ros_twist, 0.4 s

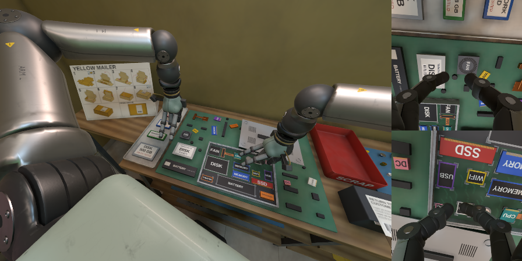R 497 -76 67, 1 -2 -100, -45 89 -3, 7, tips 0 -13 145, 23 102 129, 0 12 147, -23 102 130. L 447 332 134, 0 0 -100, 98 20 0, 21, tips 0 20 145, 23 -102 130, 0 -18 146, -23 -102 130. Base. Head 30 48. Camera 123 41 551, 58 34 -74, 50 -86 0

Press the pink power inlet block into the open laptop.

right_twist: {linear: {x: -0.010, y: -0.071, z: 0.001}, angular: {x: 0.00, y: 0.00, z: -1.23}}
right_gripper: {position: 0.008}
right_thumb: {thumb_x: 0.000, thumb_y: 0.000, thumb_z: 0.000}
right_index: {index_x: 0.000, index_y: 0.000, index_z: 0.000}
right_middle: {middle_x: 0.000, middle_y: 0.000, middle_z: 0.000}
right_ring: {ring_x: 0.000, ring_y: 0.000, ring_z: 0.000}
left_twist: {linear: {x: 0.000, y: 0.000, z: 0.000}, angular: {x: 0.00, y: 0.00, z: 0.00}}
left_gripper: {position: 0.020}
left_thumb: {thumb_x: 0.000, thumb_y: 0.000, thumb_z: 0.000}
left_index: {index_x: 0.000, index_y: 0.000, index_z: 0.000}
left_middle: {middle_x: 0.000, middle_y: 0.000, middle_z: 0.000}
left_ring: {ring_x: 0.000, ring_y: 0.000, ring_z: 0.000}
cmd_vel: {linear: {x: 0.000, y: 0.000}, angular: {z: 0.000}}
head: {pan: 0.00, tilt: 0.00}
